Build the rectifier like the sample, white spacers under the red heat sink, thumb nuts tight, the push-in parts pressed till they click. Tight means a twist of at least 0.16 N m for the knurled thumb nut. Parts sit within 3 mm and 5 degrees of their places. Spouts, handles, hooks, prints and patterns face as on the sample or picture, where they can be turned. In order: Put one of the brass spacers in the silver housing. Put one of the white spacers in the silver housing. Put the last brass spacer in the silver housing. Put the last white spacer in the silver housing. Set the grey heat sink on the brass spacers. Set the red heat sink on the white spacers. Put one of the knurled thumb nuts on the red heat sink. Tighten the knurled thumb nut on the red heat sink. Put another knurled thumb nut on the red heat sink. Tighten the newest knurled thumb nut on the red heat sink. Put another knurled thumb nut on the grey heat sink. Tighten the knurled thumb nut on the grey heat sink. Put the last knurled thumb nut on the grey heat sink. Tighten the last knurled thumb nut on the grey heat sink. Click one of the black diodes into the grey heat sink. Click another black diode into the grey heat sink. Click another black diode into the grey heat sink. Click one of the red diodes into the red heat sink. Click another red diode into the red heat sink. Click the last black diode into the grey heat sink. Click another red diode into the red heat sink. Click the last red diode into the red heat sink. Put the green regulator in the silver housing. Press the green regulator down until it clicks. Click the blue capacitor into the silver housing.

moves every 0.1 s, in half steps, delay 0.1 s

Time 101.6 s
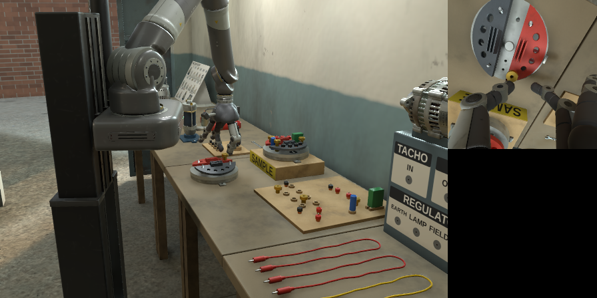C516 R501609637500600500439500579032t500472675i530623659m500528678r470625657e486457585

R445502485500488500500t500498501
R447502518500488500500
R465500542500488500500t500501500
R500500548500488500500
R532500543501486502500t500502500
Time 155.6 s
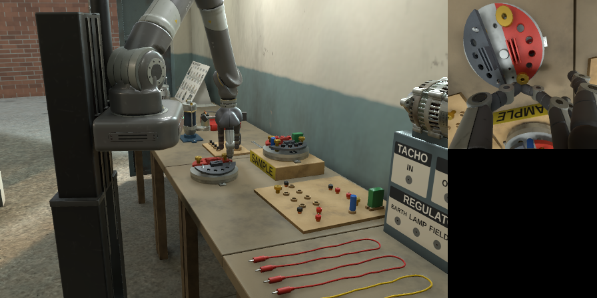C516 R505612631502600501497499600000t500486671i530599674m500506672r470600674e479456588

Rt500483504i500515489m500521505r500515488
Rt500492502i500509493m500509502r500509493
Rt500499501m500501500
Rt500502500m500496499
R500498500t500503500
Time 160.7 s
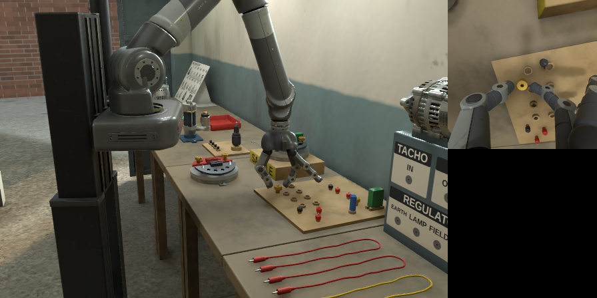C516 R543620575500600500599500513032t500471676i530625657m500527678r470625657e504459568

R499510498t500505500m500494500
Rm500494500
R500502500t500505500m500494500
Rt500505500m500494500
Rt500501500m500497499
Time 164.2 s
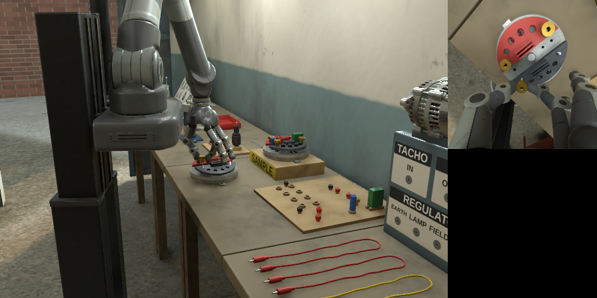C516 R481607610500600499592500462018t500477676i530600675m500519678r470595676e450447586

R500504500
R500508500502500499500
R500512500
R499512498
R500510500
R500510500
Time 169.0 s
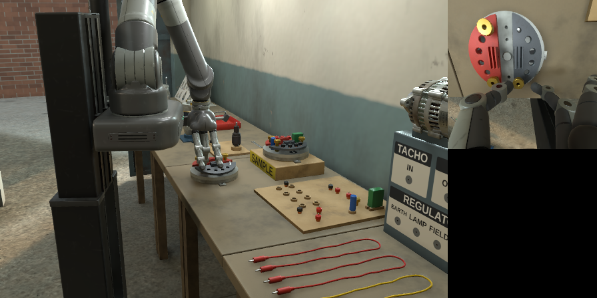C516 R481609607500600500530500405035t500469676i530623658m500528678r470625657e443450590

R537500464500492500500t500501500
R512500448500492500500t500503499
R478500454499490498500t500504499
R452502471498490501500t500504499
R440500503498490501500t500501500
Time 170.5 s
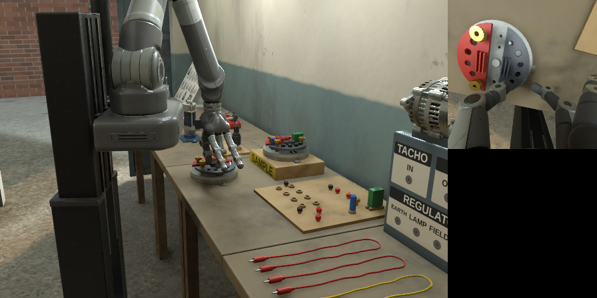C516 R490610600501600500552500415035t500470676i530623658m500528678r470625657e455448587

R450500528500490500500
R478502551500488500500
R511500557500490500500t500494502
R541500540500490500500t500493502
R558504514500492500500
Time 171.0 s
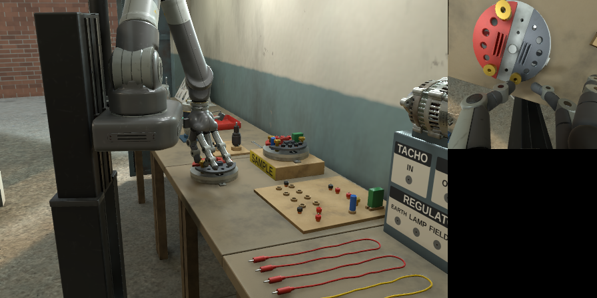C516 R482609607501600500561500421034t500470676i530623658m500528678r470625657e449449589

R550502479500492500500
R528500454500492500500
R494500452500492500500t500502500
R462502457498490501500t500503499
R443500484498488501500t500501500
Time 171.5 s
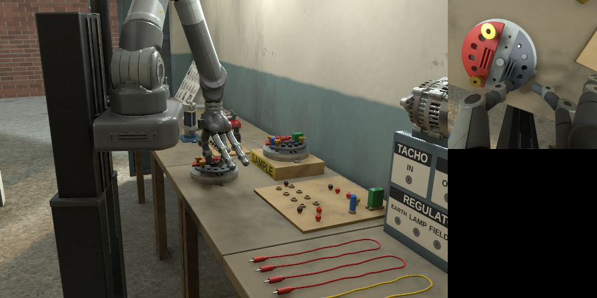C516 R490610600500600500567500426034t500470676i530623658m500528678r470625657e457447585

R447500518500488500500t500499500
R470500547500490500500e460508518
R501500558500490500500t500495501e468516526
R533500547500490500500t500494502e496518522
R552504522500492500500e521514515
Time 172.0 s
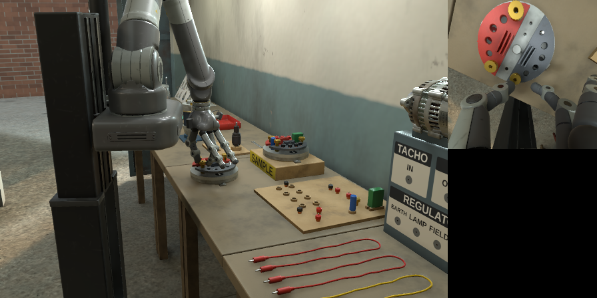C516 R482609608501600500574499433034t500471675i530623658m500528678r470624657e450449589

R551502489500492500500t500498501e537504499
R537500462500492500500t500501500e542494486
R505500453500492500500t500502499e529486477
R471500452500490500500t500504499e510484478
R447500476500488500500
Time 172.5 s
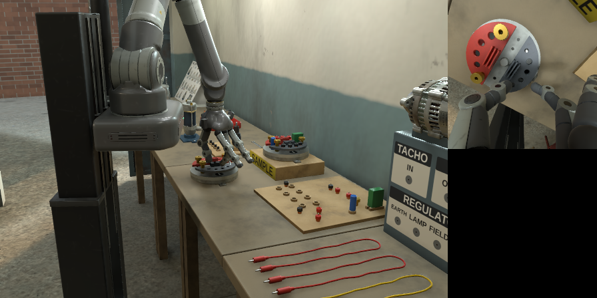C516 R492609604501600500578500438036t500469676i530623658m500528678r470624657e458448587

R447500512500488500500
R468502539498490501500t500497501
R491502553500490500500t500492502
R522500554502492499500t500491502
R549500544502492499500t500491502
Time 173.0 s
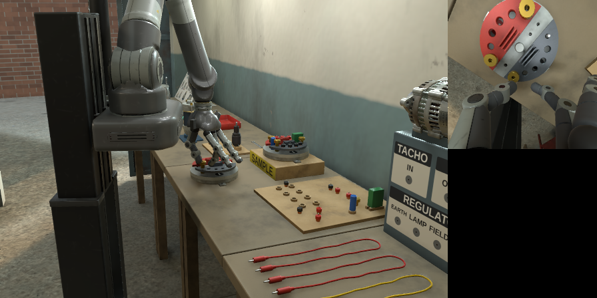C516 R482609605500600499584500446029t500476674i530623658m500528678r470624657e452448587

R551506504500492500500t500493502
R542502473502492499500t500496502
R512500455502492499500
R480502447498490499500t500502500
R499498498500500500500t500508499
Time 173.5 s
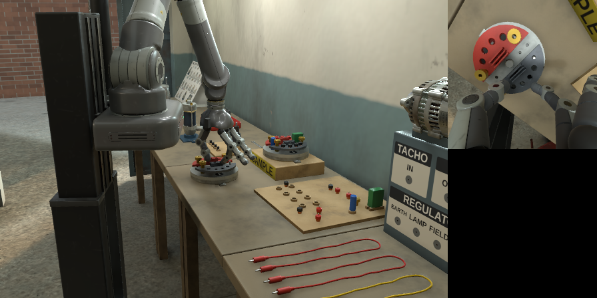C516 R493609608501600502588500452044t500461678i530623658m500528678r470624657e460448586

Rt500510498
Rt500509498
R498502501t500504499
hold
hold
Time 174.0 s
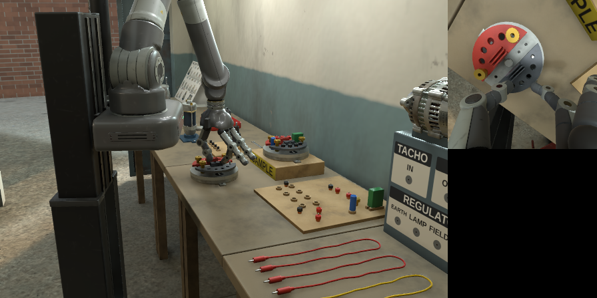C516 R493609607501600502587501451034t500470676i530623658m500528678r470624657e460448586

R502500506498500501500
R504500520496500501500
R489500526496500501500
R469500528
R455500516
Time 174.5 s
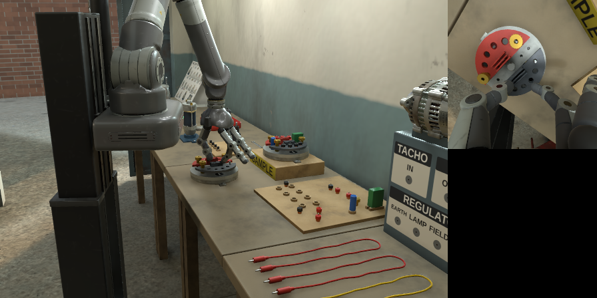C516 R492609611500600500588500452034t500470676i530623658m500528678r470624657e457450589

R450500500
R459498487
R471498479t500502500m500498500
R485508484t500505498i500501499m500493498
R493522492t500501500m500499500
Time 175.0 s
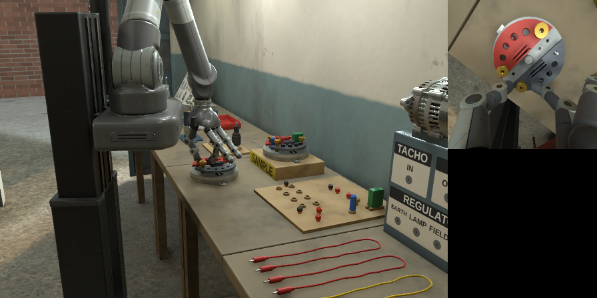C516 R481609610500600500588500452033t500471676i530623658m500527678r470624657e451448588

R499520498t500506498m500492497r500499500
Rt500499501i500502498m500501501r500500499
R500500500t500505499i500501499m500493498r500499500
Rt500512496i500498502m500483494r500495504
Rt500524491i500496504m500466484r500495504
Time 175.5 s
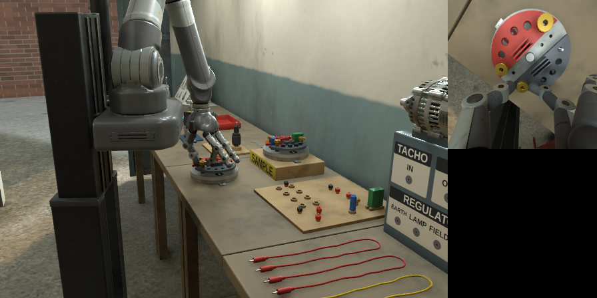C516 R480612609500600500588500452025t500474675i530622659m500522677r470623657e453450589

Rt500534482i500494505m500451468r500494505
Rt500538479i500492506m500446461r500492506
Rt500538478i500492506m500445460r500492506
Ri500493505r500492505
Ri500493504r500492505
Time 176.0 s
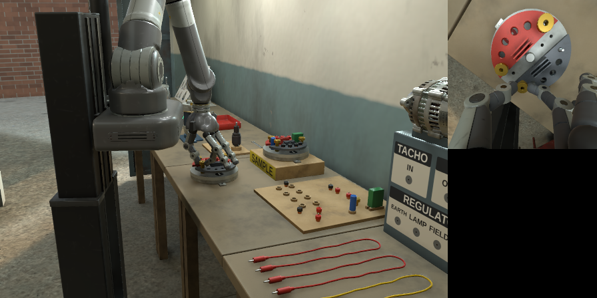C516 R481612610500600500588500452015t500480674i530613667m500518676r470614665e453450590

Ri500495503r500492505
Ri500495503r500493504
Ri500494503r500493504
Rr500493504
hold
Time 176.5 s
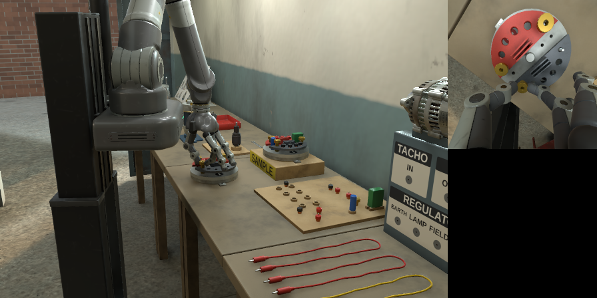C516 R481612610500600500588500452015t500480674i530604672m500518676r470603672e453450590

R500496500i500495502r500494503
hold
Ri500495502m500445460
R500496500500500500500
hold
R500496500500510500500
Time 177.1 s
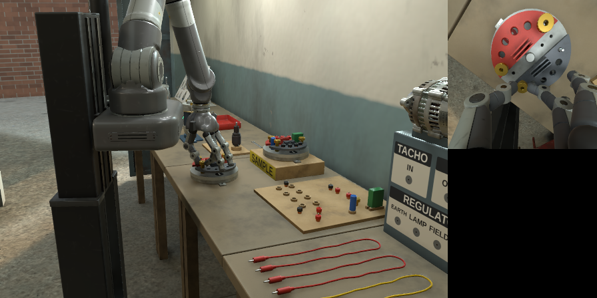C516 R481612610500600500588500452015t500480674i530596676m500518676r470595676e453450590

R500496500500536500500
R500496500500558500500
R500496500500566500500
R500496500500568500500
R500496500502570499500
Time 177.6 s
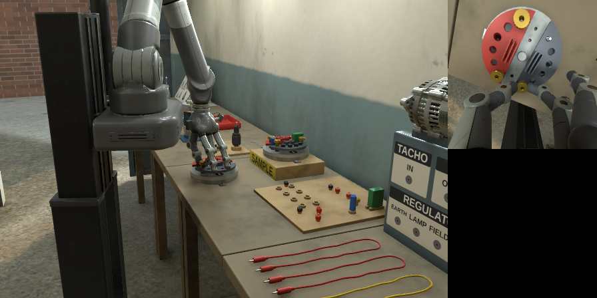C516 R481612610500600499564499423016t500480674i530595676m500518676r470595676e448451592

R500496500502560499500
R498496501500534500500
hold
R489498497
R488498495501498502500t500533481m500447462
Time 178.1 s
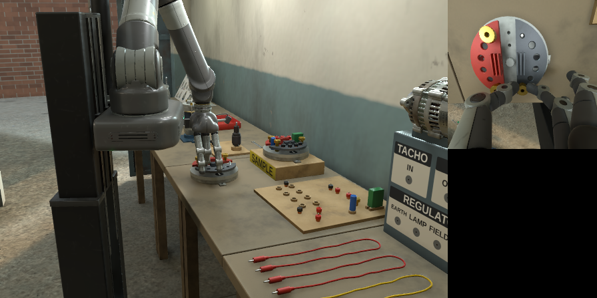C516 R482612610501600500527500404012t500482673i530595676m500517676r470595676e443453593

hold
Rt500533482m500448464
R498498499500500500500
hold
hold
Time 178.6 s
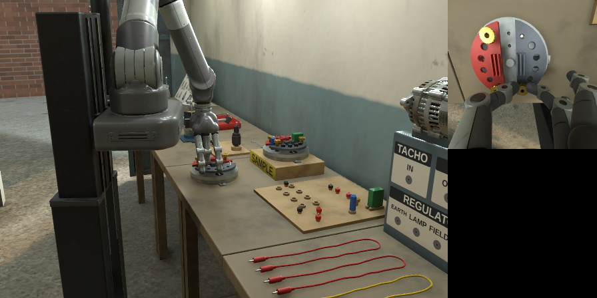C516 R483612610501600500527500404009t500483673i530595676m500515675r470595676e444453593

R489502497
Rt500523488m500461476
R471504494t500498502i500507497m500497499r500507497
R467504493497496505500t500482506i500518490m500518506r500516492
R467504493497496505500t500481506i500519489m500519506r500517491
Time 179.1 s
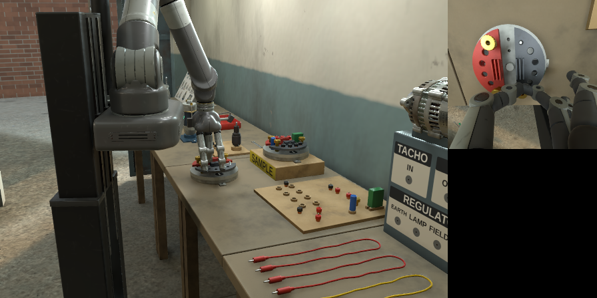C516 R485611611502600501526500403000t500492669i530596675m500505672r470596675e444452593

R468506491i500515491m500519506r500515490
hold
Rm500515505
Rt500499500i500501499m500517506
Ri500502498m500519506
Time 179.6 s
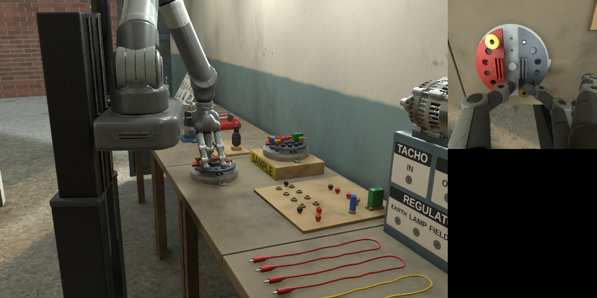C516 R484610612502600501528500404015t500474675i530617664m500512673r470616664e443452593

Ri500503497m500520507
R472508483497492505500t500501500i500504497m500521507
R473510485497456505500i500503497m500521507
R487506491499416502500m500511503
R503500497500400500500t500500501i500505496m500496499r500504497
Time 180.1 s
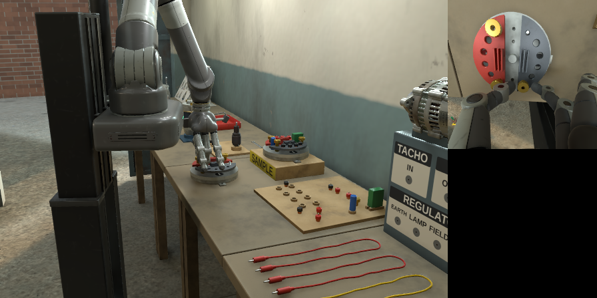C516 R480611610500600500542500409034t500474675i530617664m500531680r470617663e444452592

R504500501500406500500t500499501i500510492m500491498r500506496
R500500500500442500500r500506495
Ri500505496r500504497
R500500500501498502500t500499500i500504497
Rt500501500m500498499r500503497
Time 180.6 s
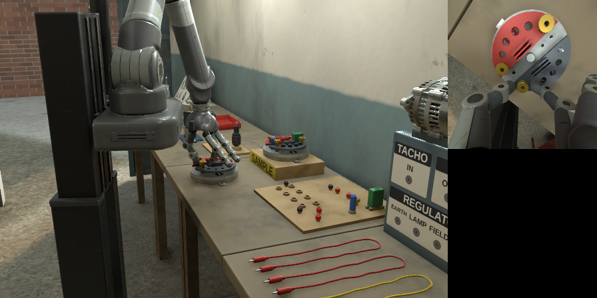C516 R480612610501600500588499453029t500474676i530622659m500526678r470622660e453450589

Rt500500501m500498500
R498500501t500501500m500499500
Rt500505500m500495500
Rm500495500
Rt500505500m500495500
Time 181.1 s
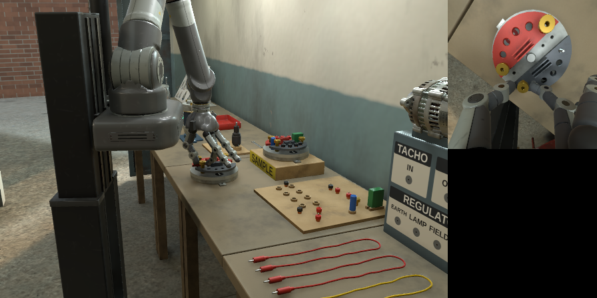C516 R480612610500600500588500453026t500474676i530624658m500524678r470621660e453450589

Rt500503499i500500499m500493498r500503497
Rt500515494i500497502m500476489r500500499
Rt500525488i500494505m500461479r500497503
Rt500526487i500493505m500460478r500494505
Rt500527487i500494504m500459478r500494505
